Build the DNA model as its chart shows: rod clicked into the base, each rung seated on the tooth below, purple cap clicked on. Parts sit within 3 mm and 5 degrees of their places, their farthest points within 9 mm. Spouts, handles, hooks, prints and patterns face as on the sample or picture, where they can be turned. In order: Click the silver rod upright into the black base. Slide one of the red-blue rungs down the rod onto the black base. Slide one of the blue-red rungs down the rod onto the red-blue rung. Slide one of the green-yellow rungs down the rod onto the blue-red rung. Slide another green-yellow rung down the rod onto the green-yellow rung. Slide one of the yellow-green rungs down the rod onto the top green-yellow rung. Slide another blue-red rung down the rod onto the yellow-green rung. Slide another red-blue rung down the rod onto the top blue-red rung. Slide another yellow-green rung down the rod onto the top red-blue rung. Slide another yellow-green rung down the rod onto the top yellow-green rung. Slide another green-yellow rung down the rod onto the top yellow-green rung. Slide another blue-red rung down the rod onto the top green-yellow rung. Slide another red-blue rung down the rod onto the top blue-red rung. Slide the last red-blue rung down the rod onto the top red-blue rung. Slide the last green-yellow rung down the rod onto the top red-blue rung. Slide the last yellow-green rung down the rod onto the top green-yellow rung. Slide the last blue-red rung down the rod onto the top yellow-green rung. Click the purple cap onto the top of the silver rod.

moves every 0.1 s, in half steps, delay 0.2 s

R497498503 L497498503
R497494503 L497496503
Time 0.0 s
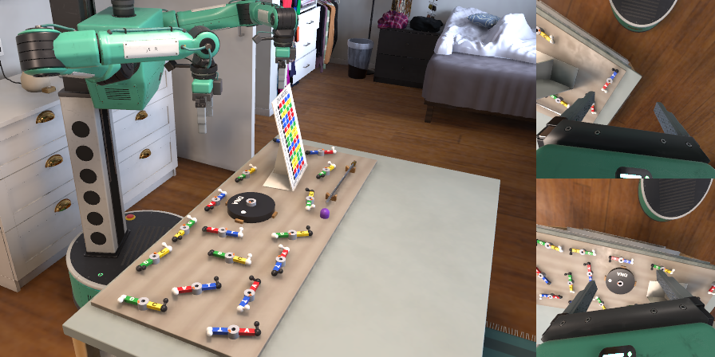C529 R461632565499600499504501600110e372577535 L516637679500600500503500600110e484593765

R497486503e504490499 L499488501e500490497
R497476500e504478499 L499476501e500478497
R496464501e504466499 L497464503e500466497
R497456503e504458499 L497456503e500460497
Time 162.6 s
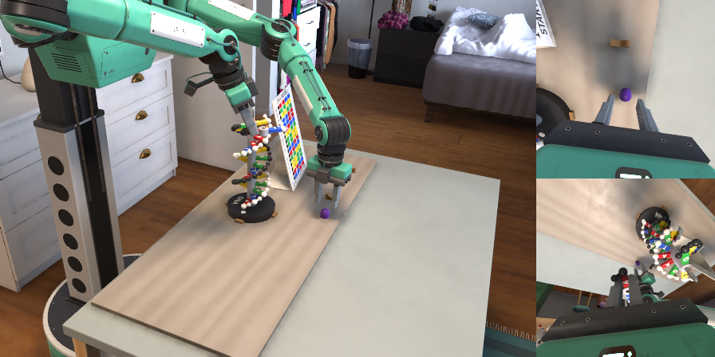C529 R494616521536593511469500595012e410533456 L546681546501600500585499447040e508586623

R492470538500462500500
R493474541500462500500e514498508
R493478541500462500500e518500510
R493482543500462500500e518504508
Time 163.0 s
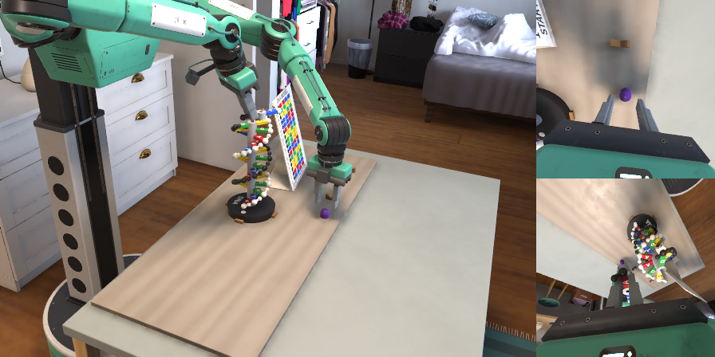C529 R493610528531593520445500583012e411532457 L546681546501600500585499447040e508586623

R492488544500462500500e524510510
R491494546500462500500e528512512
R490500548500462500500
R492506544500466500500
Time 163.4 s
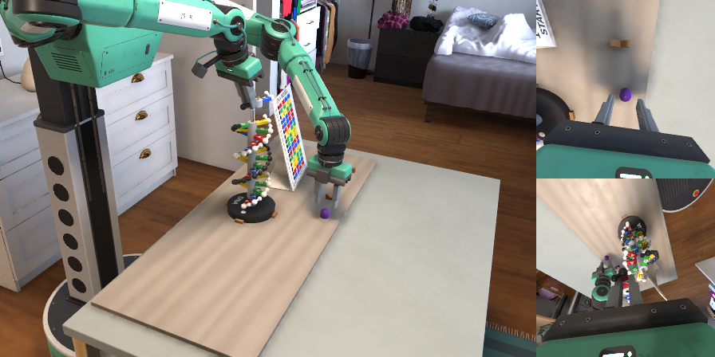C529 R491607537524593528423500564012e415533459 L546681546501600500585499447040e508586623

R492510538500472500500
R493512525500482500500
R496512515500490500500
R497508507
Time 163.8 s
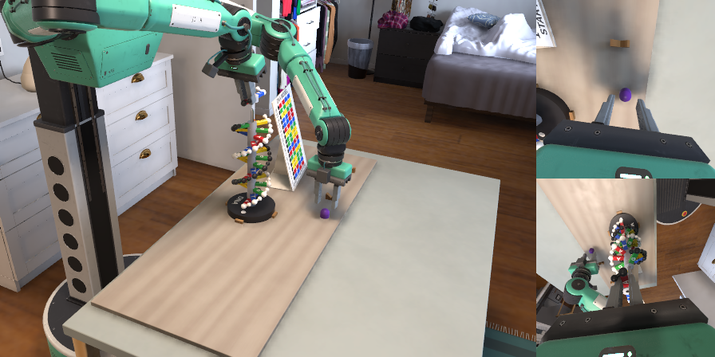C529 R490608545516593533411500545012e420536461 L546681546501600500585499447040e508586623

R498504504500498500500
hold
hold
hold
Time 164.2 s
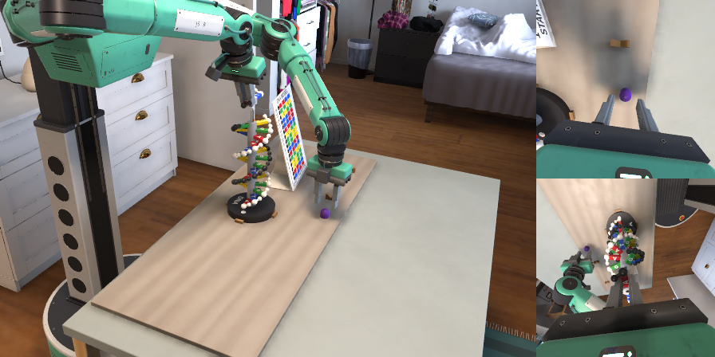C529 R490610546515593534409500542012e421537461 L546681546501600500585499447040e508586623

R497504501 L499508502
R497510501 L499520502
R497516501 L497532501
R499520502498500499500 L497534503
R499524502e509508504 L497530503
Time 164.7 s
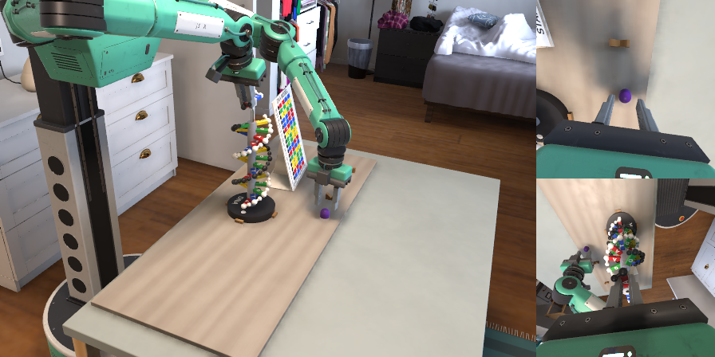C529 R490612546515593534409500542012e421538461 L546683546501600499585499447040e507588622

R498526504e509510504 L499518502
R497530503e508516501 L498508504
R497532501e508520501 L498500504501500498460
R499524502e506516501
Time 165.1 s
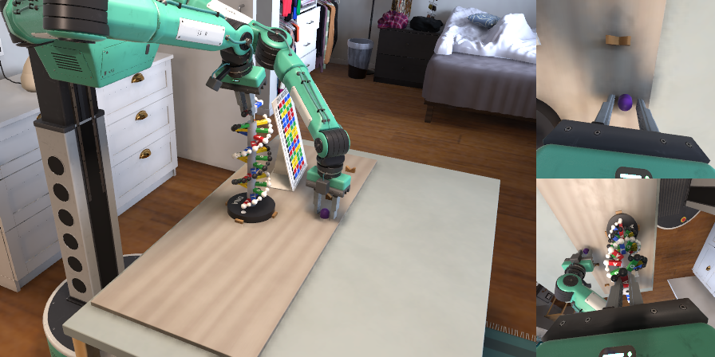C529 R490618546515593533409500542012e422540462 L546690546500600500585499447040e505593619

R498516504e507510503
R498508504
R499502502500500500510 L497496501
L497488501
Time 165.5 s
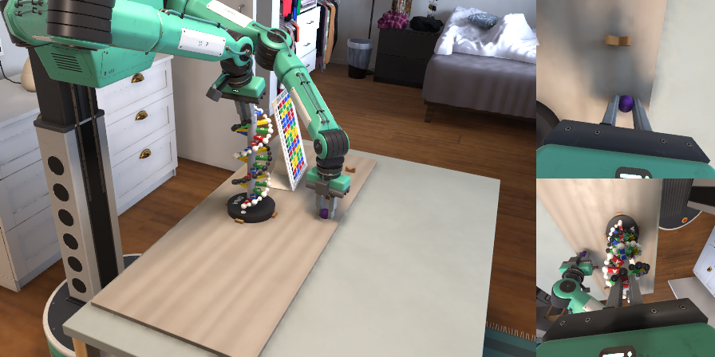C529 R490622546515593533409500542012e423542462 L546690547501600500585499447025e505593619

L497474501
R497498503 L497452503500502500500e514468508
R497496503 L491434505500506500500
R497488503 L482414505500512500500
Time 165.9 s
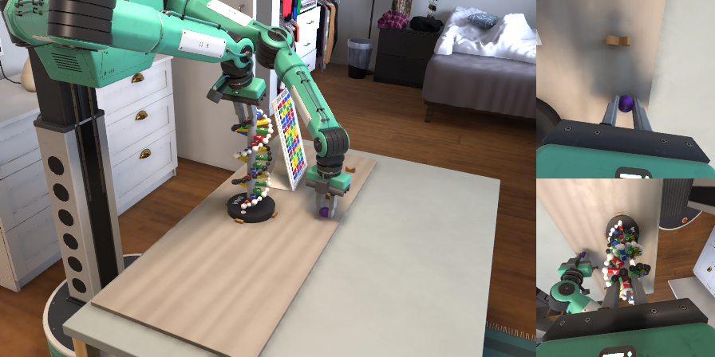C529 R490623546515593533409500542022e423542462 L546686546501600500585499447025e507589621

R497476501 L472404505499520502500
R497462501 L465396505499526502500e523436532
R495452496 L460398507500528500500e519434526
R489454480 L457398508500530500500e516436524
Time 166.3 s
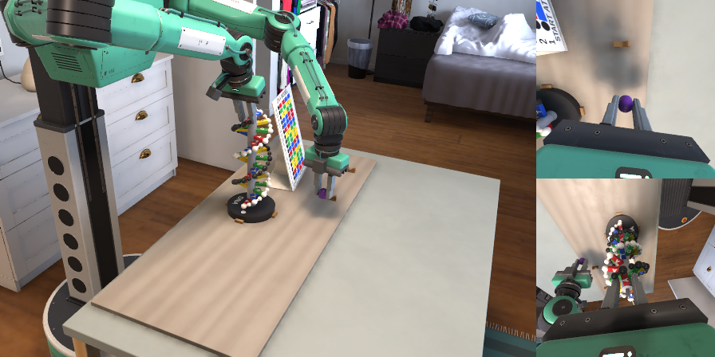C529 R490621546515593533409500542022e423541462 L543671547501600500580499440025e511580627

R478468460 L456402507501532503500
R467480436 L454402506501534503500
R461486420e426508459 L455402504500534500500
R461490420e425510461 L454402506500534500500e501444518
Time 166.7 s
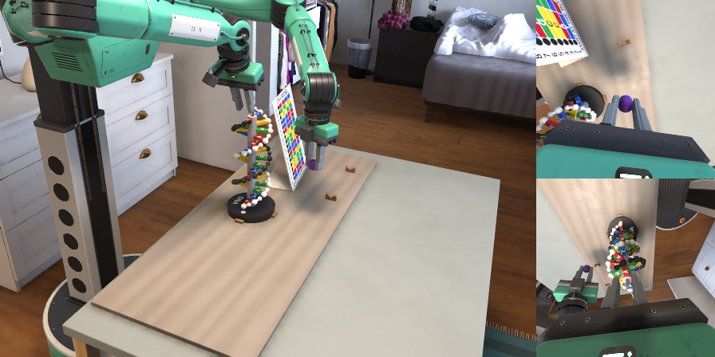C529 R487612540515593533409500542022e413538456 L533648548501600499563499422025e515563636

R466494433e437512470 L453402508502534501500e501446513
R477498453e456510481 L452404510502532501500e501452513
R486500472 L449408508499534502500e498456510
R494498489 L441414510499536502500e496454509
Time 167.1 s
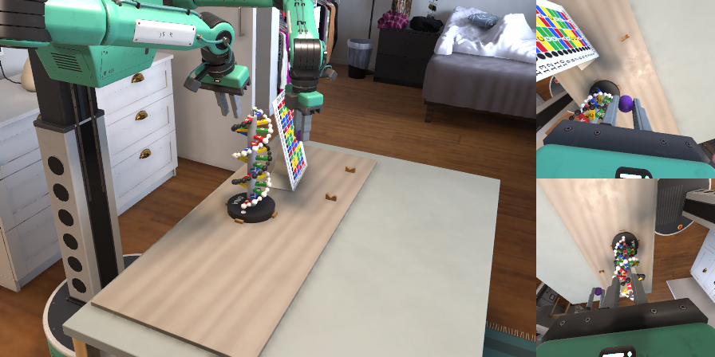C529 R480610526516593533409500542022e401539450 L524630549501600499544499410025e516553639

R496498498 L434422511500536500500
L427444512500534500500
L424468511500530500500
L425492511502526501500
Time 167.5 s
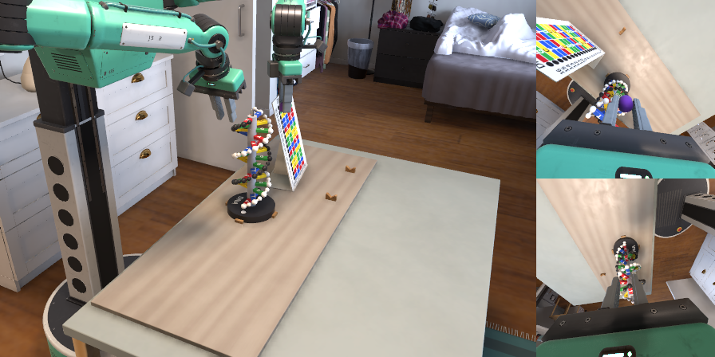C529 R478610521515593533409500542022e397540449 L510610550501600499517499401025e515542643

L432508512502522501500e498500488
L450516509499516502500e499504491
L473516506499508502500
L489510504
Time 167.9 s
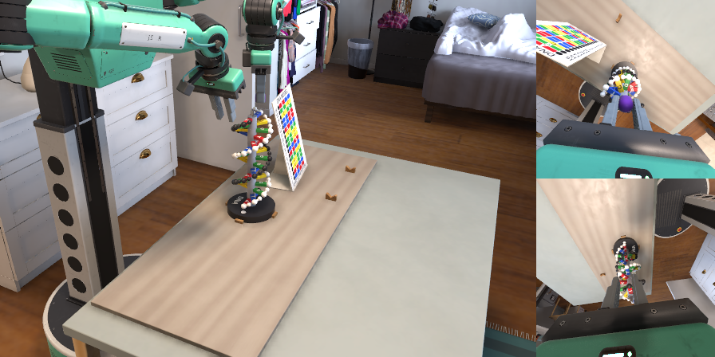C529 R478610521515593533409500542022e397540449 L497609552501600500500500400025e515541642

hold
hold
hold
hold
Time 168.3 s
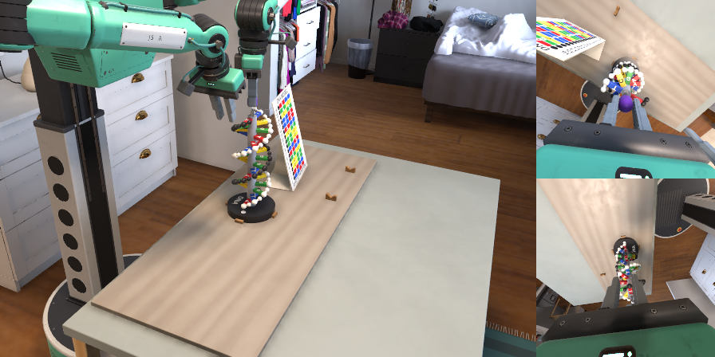C529 R478610521515593533409500542022e397540449 L494611552500600500496500400025e515542641

hold
L499500502
L501504503501500498500
L499508502
L499508502
L498510504
L498510504
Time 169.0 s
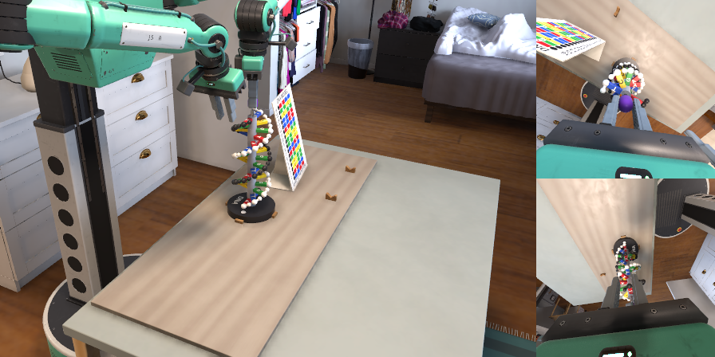C529 R478610521515593533409500542022e397540449 L494613552501600500496500400025e515543641

L498510504
L498510504
L497510503
L499510502
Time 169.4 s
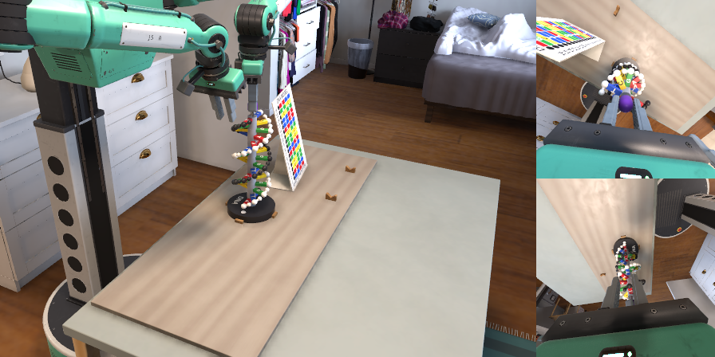C529 R478610521515593533409500542022e397540449 L494615552501600500496500400025e515544641

L499510502
L499510502
L498514504
L498518504
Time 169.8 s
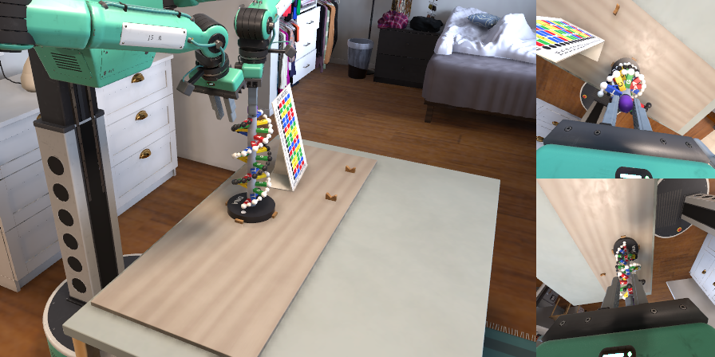C529 R478610521515593533409500542022e397540449 L494617552501600500496500400025e515545640

L498524504
L501500503500500500500
L499498502
hold
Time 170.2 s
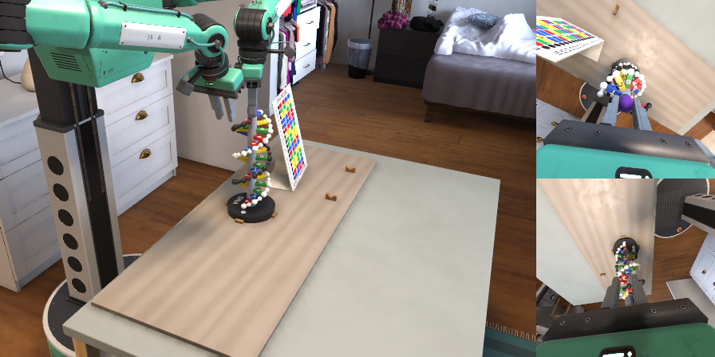C529 R478610522515593533409500542022e397540449 L494617552501600500497500400025e515546640

hold
hold
hold
hold
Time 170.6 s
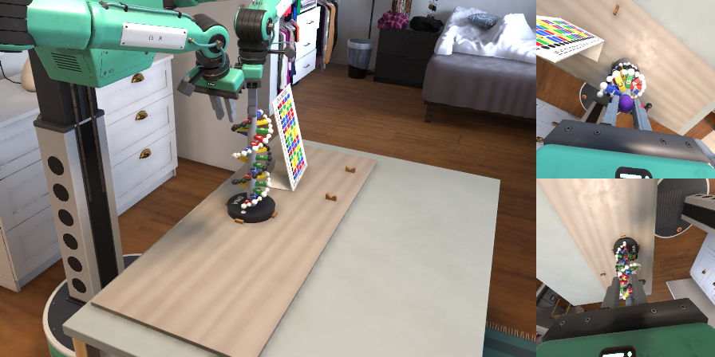C529 R478610521515593533409500542022e397540449 L494617552501600500496500400025e515546640

L498496504
L498494504
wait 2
L499496502500500500515
hold
L498498504
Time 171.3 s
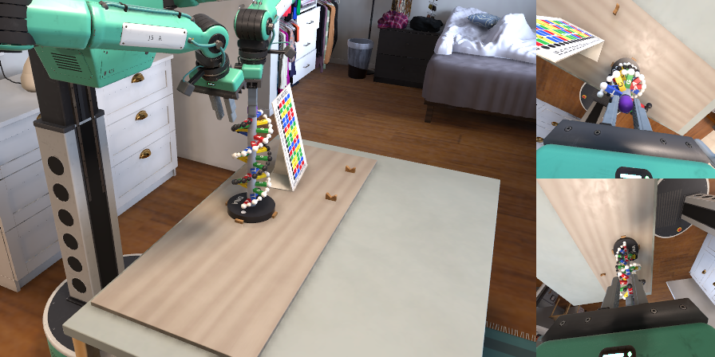C529 R478610521515593533409500542022e397540449 L494617552501600500496500400030e515545641

hold
L498492504
L498482504
L498466504
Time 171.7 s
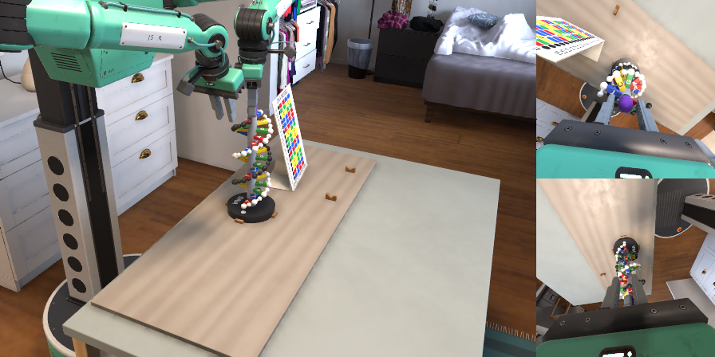C529 R478610521515593533409500542022e397540449 L494616552501600500496500400040e515545641

L503454503
L519446502
L537446501e497476507
L548454501e497478507
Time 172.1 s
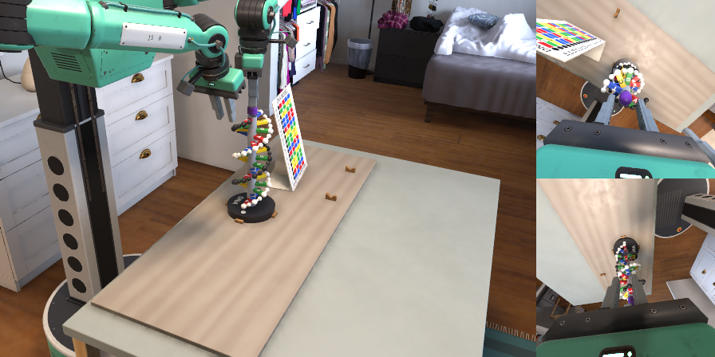C529 R478610521515593533409500542022e397540449 L495608552501600500496500400040e515541642

L548464501
L534478502
L521486502
L508492501
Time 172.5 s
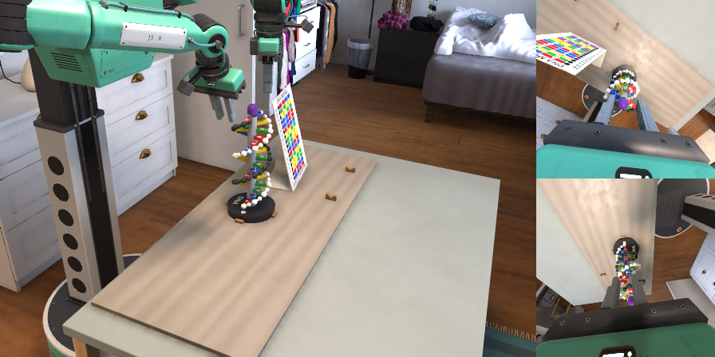C529 R478610521515593533409500542022e397540449 L505600552501600500496500400040e515538644

L502496501500500500500
hold
hold
hold
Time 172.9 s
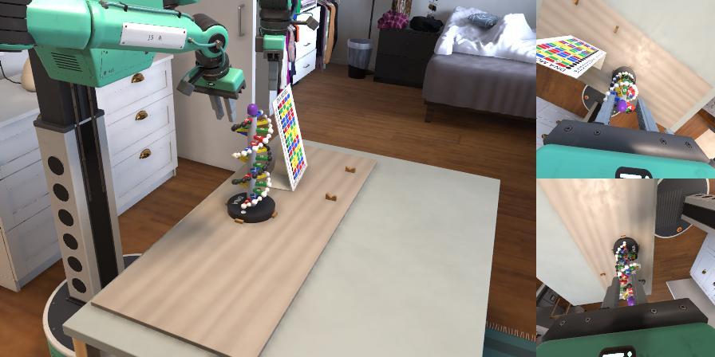C529 R478610521515593533409500542022e397540449 L506599552500600500496500400040e515538644

hold
L498498504
hold
hold
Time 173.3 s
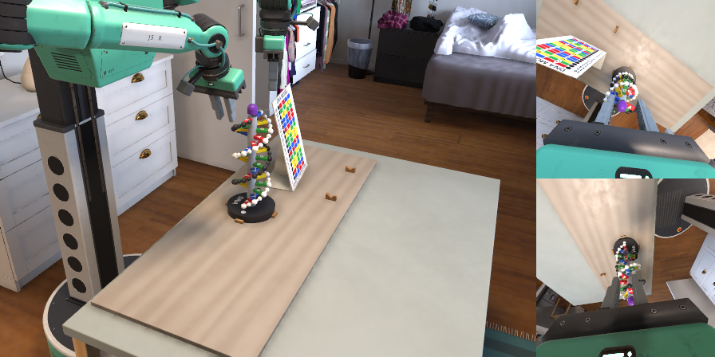C529 R478610521515593533409500542022e397540449 L506599552501600500496500400040e515538644

hold
hold
hold
hold
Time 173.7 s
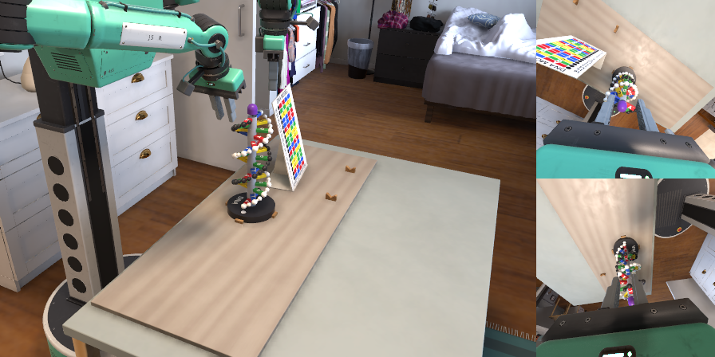C529 R478610521515593533409500542022e397540449 L506599552501600500496500400040e515538644

done
